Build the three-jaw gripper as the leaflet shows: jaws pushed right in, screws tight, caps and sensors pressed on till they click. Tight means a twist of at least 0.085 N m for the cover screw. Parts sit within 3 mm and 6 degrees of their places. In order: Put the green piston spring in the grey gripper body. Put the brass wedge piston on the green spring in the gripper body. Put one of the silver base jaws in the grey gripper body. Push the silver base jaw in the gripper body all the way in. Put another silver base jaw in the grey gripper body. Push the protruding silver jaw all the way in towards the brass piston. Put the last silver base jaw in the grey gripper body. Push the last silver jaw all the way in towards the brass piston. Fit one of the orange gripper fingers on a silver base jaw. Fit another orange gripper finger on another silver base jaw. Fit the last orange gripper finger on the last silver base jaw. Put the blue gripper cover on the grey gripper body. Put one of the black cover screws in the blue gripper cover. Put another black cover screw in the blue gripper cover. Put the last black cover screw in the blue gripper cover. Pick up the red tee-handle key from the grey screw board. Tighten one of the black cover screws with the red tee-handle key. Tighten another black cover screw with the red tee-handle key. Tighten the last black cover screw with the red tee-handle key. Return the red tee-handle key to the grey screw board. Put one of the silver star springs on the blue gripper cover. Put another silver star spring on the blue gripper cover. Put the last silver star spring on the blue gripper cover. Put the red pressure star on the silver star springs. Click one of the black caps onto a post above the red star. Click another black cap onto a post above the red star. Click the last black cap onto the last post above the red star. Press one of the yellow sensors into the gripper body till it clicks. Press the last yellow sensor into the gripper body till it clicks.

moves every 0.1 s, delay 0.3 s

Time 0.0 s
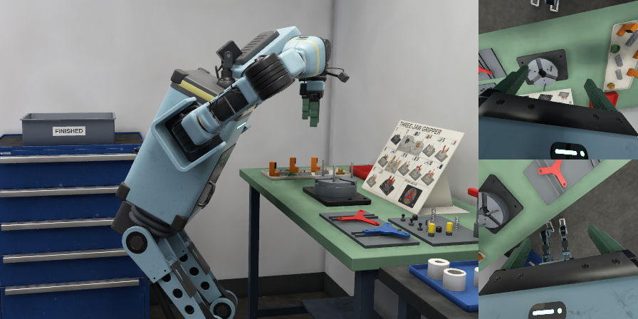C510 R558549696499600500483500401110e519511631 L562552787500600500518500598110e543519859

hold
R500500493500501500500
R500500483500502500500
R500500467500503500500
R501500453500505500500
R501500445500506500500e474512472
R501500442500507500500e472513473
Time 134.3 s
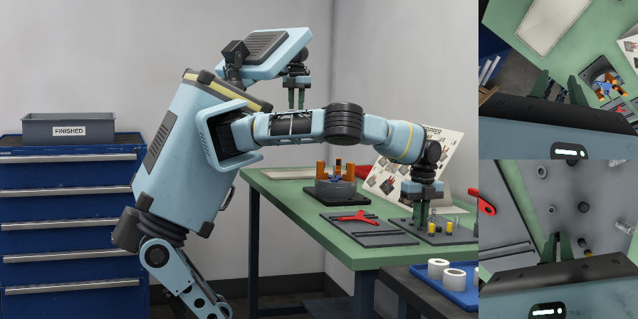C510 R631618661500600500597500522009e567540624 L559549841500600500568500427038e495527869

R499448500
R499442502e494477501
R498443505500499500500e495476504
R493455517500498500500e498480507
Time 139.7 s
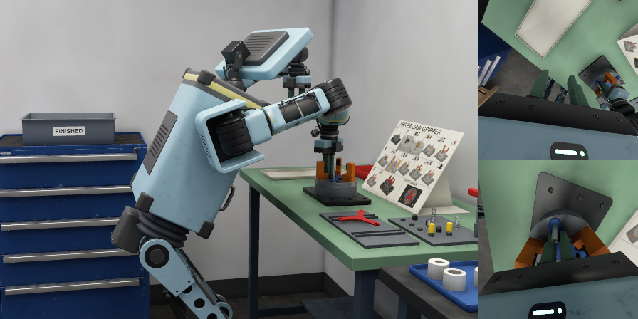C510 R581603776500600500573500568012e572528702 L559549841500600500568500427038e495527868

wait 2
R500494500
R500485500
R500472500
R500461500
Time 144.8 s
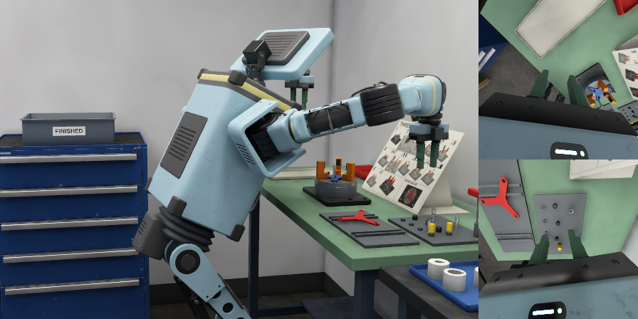C510 R641578678500600501592500540038e589528620 L562549843500600500577500436038e494527862

R521500457499507500500
R515503468500505500500
R509505482
R504507492499501499500
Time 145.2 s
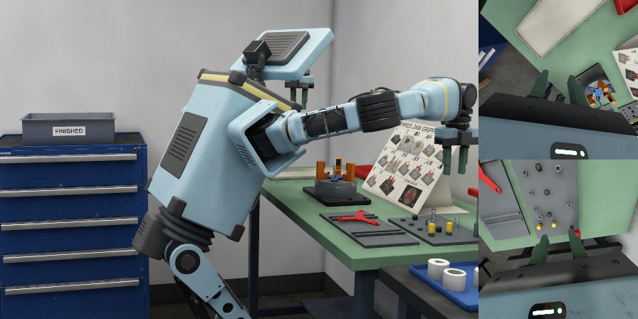C510 R652578653500600501596500527038e586531614 L562549843500600500577500436038e494527862

R502505498
hold
R500501501
hold
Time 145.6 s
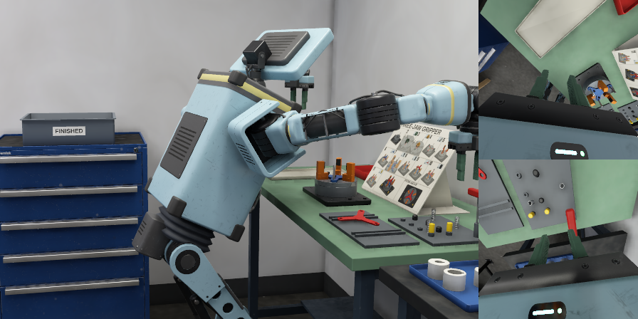C510 R657581643500600500597500523038e586533613 L562549843500600500577500436038e494527862

R500500500
hold
hold
R509505502
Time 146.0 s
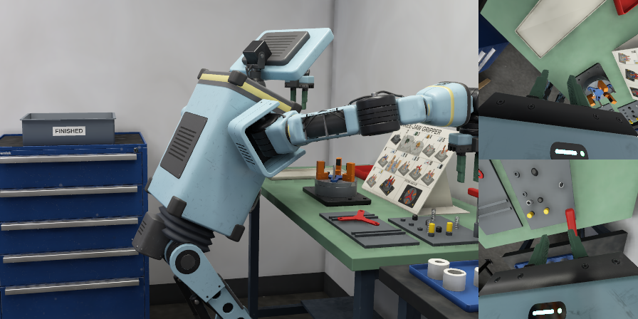C510 R657581644501600500597499523038e586533613 L562549843500600500577500436038e494527862

R518511503500501500500
R519517503
R516520503
R509522501
R503523500500500500500
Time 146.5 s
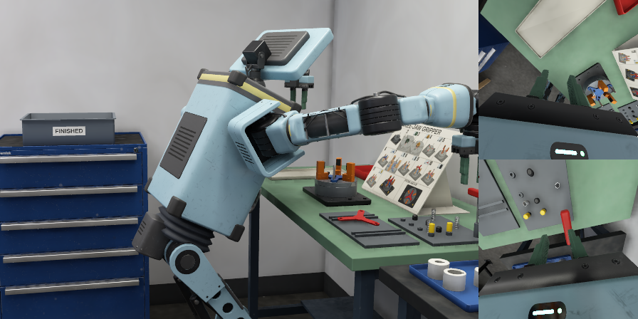C510 R662584644500600500598500522038e590534618 L562549843500600500577500436038e494527862

R500524499
R500524500
R501520500e502504501
R500515500
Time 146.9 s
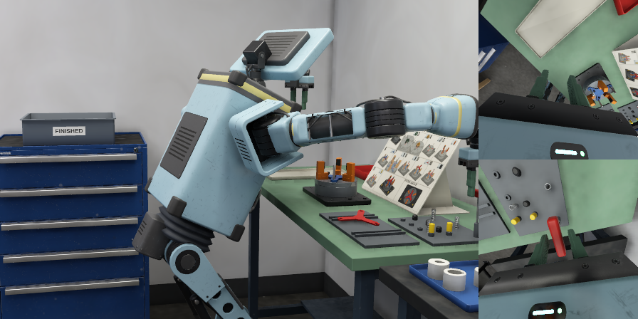C510 R665593645500600500598500522038e592537619 L562549843500600500577500436038e494527862

R500508501
R500503500
hold
R500500500500500500462
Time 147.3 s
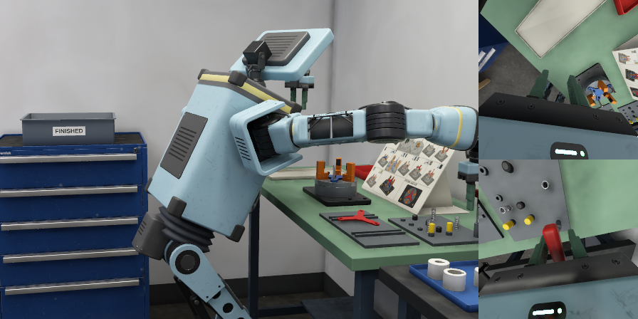C510 R665602645500600500598500522038e592540619 L562549843500600500577500436038e494527862

hold
hold
hold
hold
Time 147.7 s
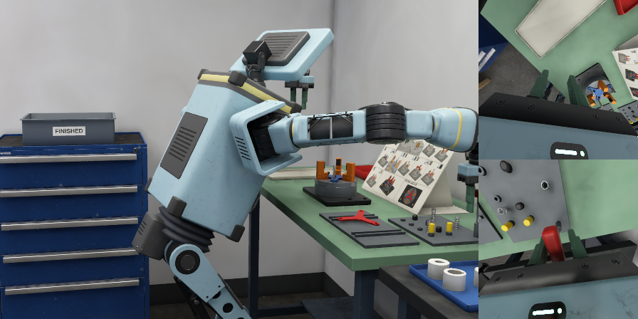C510 R665602645500600500598500522024e592540619 L562549843500600500577500436038e494527862

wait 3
R500487500
R500473500
R500456500
R499446500
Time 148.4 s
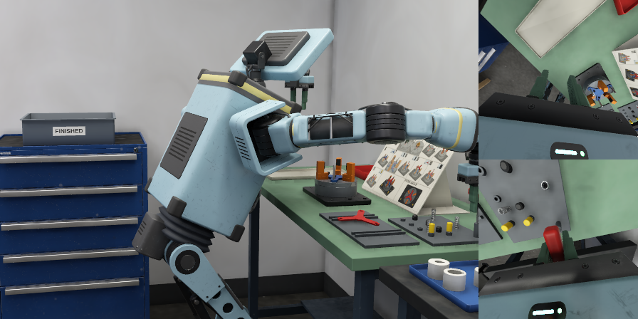C510 R665602645500600500598500522017e592540619 L562549843500600500577500436038e494527862

R497445503500497500500
R495451507500491500500
R490464515499478501500e498483506
R484476524499464501500e495488501
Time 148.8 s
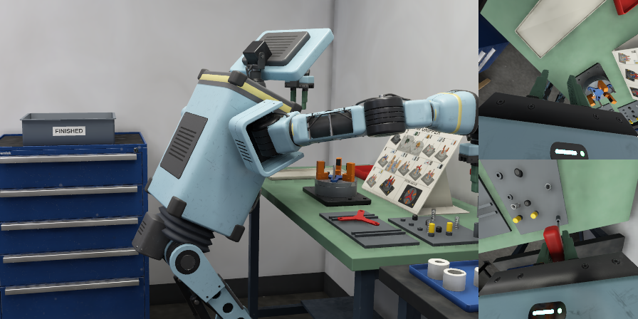C510 R665582645501600500598499522017e591532620 L562549843500600500577500436038e494527862

R479488531499454500500e496494497
R476496535500448500500e496497496
R475500536500446500500
R475501537500445500500
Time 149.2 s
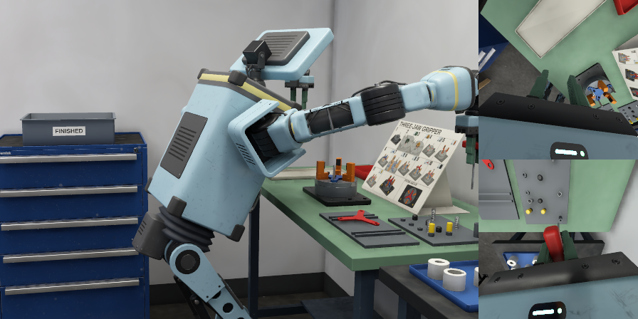C510 R661569651500600500586500552017e590527622 L562549843500600500577500436038e494527862

R475500537500445501500
R475500537500445501500
R475500537500446501500e503497507
R475500537500445500500e504495509
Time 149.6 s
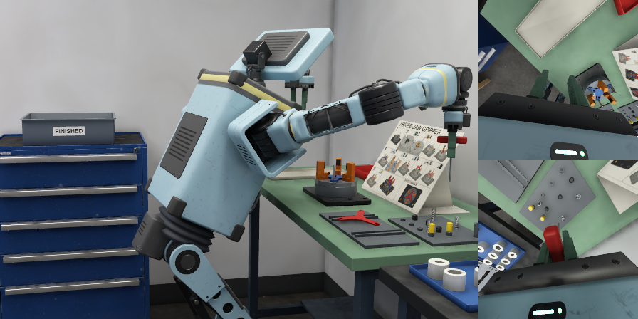C510 R650568667501600499523500597017e589527620 L562549843500600500577500436038e494527862

R475499537500445500500e506497511
R475500537500445501500e507498513
R475500537500445501500e508498516
R475500537500445500500e508498517
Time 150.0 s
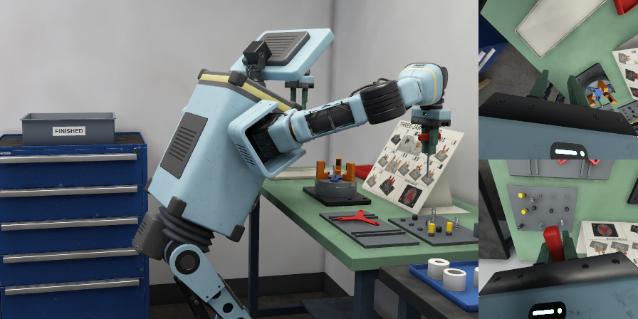C510 R639568683500600499443501582017e591526624 L562549843500600500577500436038e494527862

R475500537500445500500e509498519
R475500537500445501500e509498521
R475500537500445501500e510499525
R475500537500446500500e509500524
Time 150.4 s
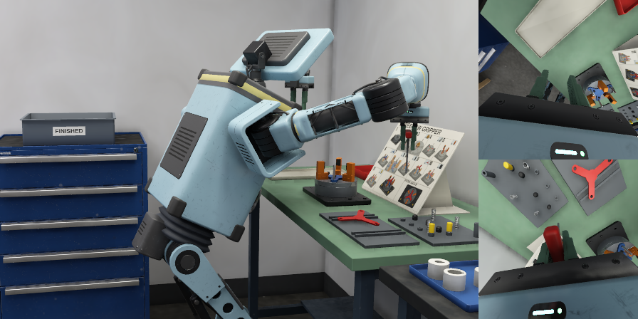C510 R628568699500600499401500514017e594525630 L562549843500600500577500436038e495527862

R475499536500446500500e509500527
R475500536500445500500e508500528
R475500537500445500500e508501532
R475500537500445500500e507502534
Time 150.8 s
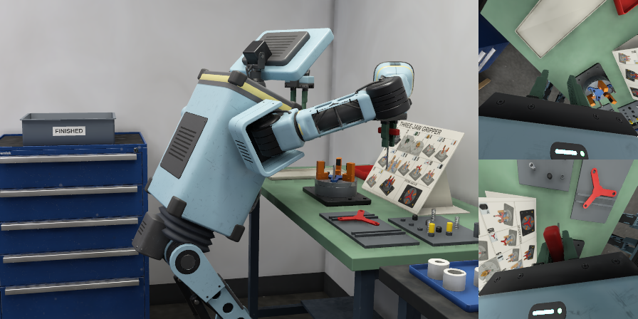C510 R616568717500600500430500429017e600524644 L562549843500600500577500436038e494527862

R475500537500445501500e506503536
R475500536500446501500e504503536
R475500537500446500500e502502538
R475501537500445500500
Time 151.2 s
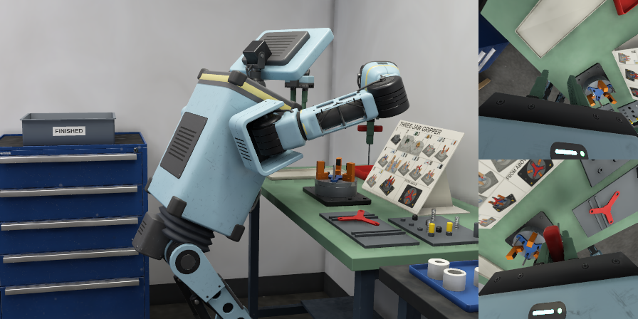C510 R605568733500600500505500400017e603525659 L562549843500600500577500436038e494527862

R476500535500447500500
R478501532500451500500
R481505528501457500500
R484510523500466500500e497507524
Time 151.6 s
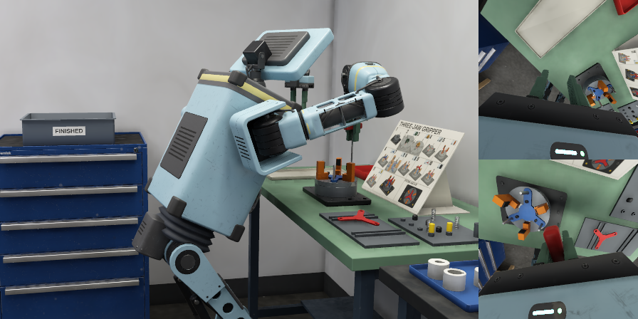C510 R594568749499600499577500436017e603527675 L562549843500600500577500436038e494527862

R490517515500477500500e499508514
R495523508500487500500e501510507
R498522503e503512501
R499516501
